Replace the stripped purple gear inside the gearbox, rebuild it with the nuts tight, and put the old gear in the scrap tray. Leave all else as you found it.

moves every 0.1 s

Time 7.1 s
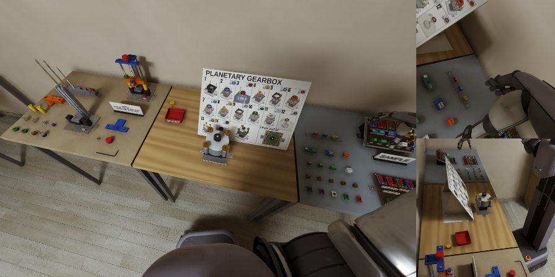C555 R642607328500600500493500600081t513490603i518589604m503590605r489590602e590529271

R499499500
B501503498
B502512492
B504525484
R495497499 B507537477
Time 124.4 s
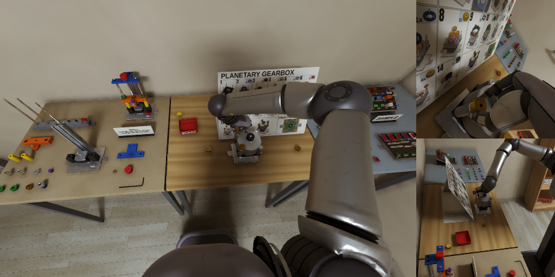C555 R534633350500600500595500531010t513523604i513554605m505538552r492536547e563553305

R499499499500423500500t502524491i504479492
R499499499500423500500t502522492i504481493e550489471
R499499499500422500500t501520493i502483494
R499499499500435500500
R499499499500459500500t502521493i501481493
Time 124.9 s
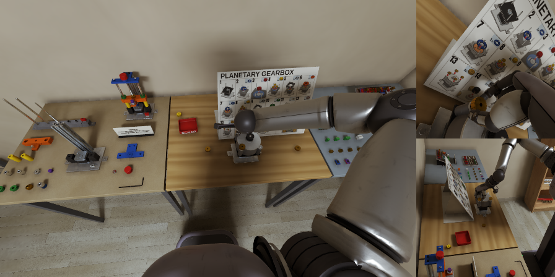C555 R533633350500600500521500598010t514524604i512555605m505538552r492536547e581548294

hold
Rt501520493
R499499500
hold
R499499500500501500500t500515495i502485495
R499499500500506500500t500505499i501495499
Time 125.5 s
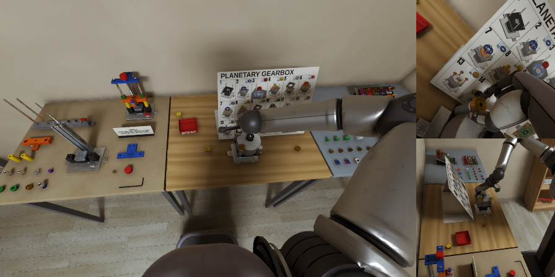C555 R534633350500600500512500599010t514524604i513555605m505538552r492536547e584547292

R499499500500514500500t500499500i500501500
R499497500500534500500t500498500i500502500
R499495500500554500500t501497500i500503500e467502523
R499493500501568499500t501498500i500503500e459505527
R499493499501574499500i500502500
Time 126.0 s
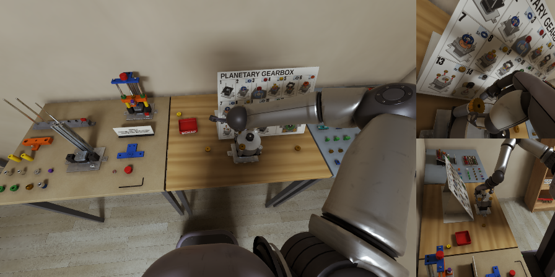C555 R534632351500600500560501580016t514519604i513559605m505538552r492536547e575548299

R499495498501576499500
R499497498500576500500
R498498498500576500500
R498499498500575500500t500499500
R498499498500575500500t499499500m500499504r500499504
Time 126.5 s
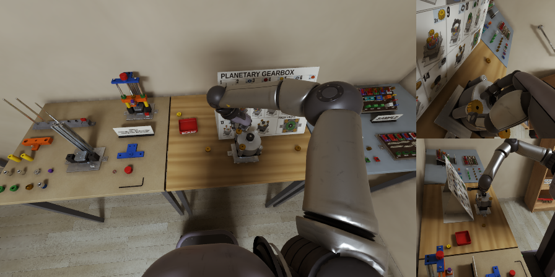C555 R534631350500600500598500483017t514519604i513560605m505538552r492536547e559555307

R498499498500575500500m500498506r500498505
R499499498500576500500m500499506r500498506
R499499498500576500500t499500500m500500505r500499505
R499499499500576500500m500501504
R499499499500576500500r500500502
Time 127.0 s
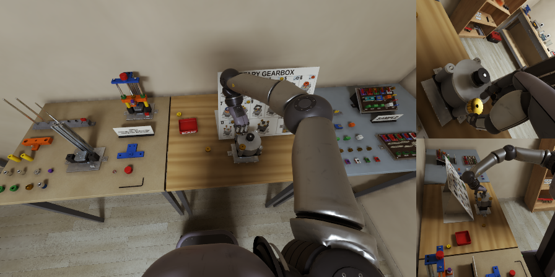C555 R534631350500600501530501405017t513518604i513560605m505536560r492534554e555565309

R500499499500576500500m500500502r500500501
R500499499500576500500
R500499499500576500500m500500501
R499498499500576500500
R499499499500576501500
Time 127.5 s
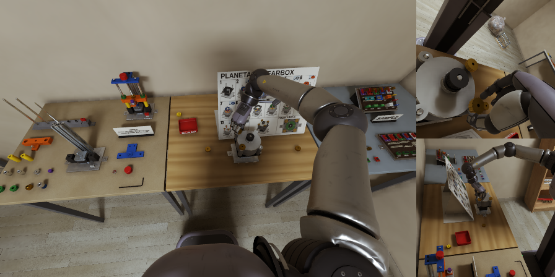C555 R534631350502600501429502430017t513518604i513560605m505536562r492534555e573565303

R499501499500576501500
R499504498500576501500
R498505498501572502500i499500500
R497503498501552502500
hold
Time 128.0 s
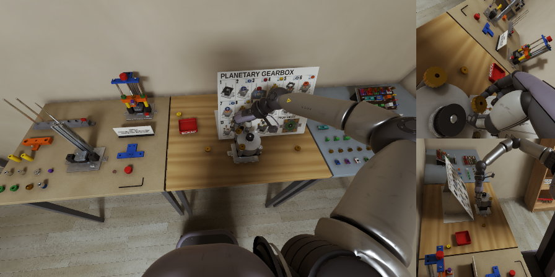C555 R534633350502600500402502518017t513518604i513560605m505536562r492534555e591559289

hold
R498499500500503501500
hold
hold
Rt500505500i500495500
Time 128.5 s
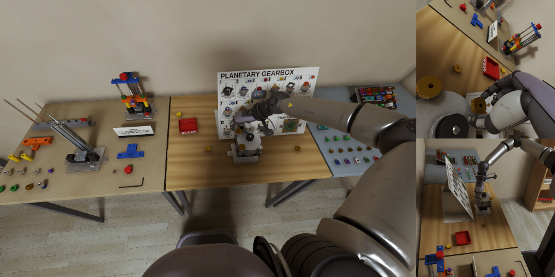C555 R533633350500600500406500534017t513518604i512560605m505536562r492534555e592558288

hold
Rt500505500i500495500
Rt500499500i501495500
Rt500503499i501496499
Rt500508498i501492498m500500498r500500498
R500500499t501511497i501490497m500500497
Rr500500497
